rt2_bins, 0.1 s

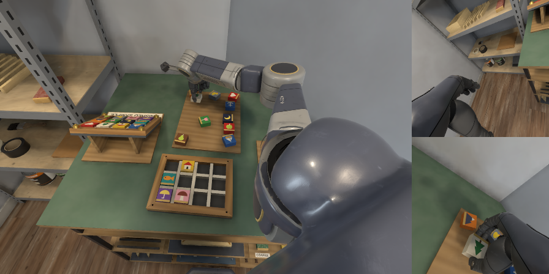R 628 -496 66, 0 0 -100, 56 -83 0, 38, tips 15 19 124, 24 71 126, 7 71 125, -10 41 59, -21 40 54. L 374 341 204, 0 0 -100, -100 0 0, 96, tips 15 12 123, 21 -106 124, 4 -106 125, -13 -107 122, -28 -104 102. Base. Head -43 49. Camera 92 -53 588, 48 -45 -76, -68 -73 0

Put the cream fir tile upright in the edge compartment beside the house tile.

0 118 135 130 128 128 158 194 128 128 128 128 128 128 128 128 128 128 128 128 128 128 128 128 128 128 128 128 128 0 128 128 128 128 128 128 128 128 128 128 128 128 128 128 128 128 128 128 128 128
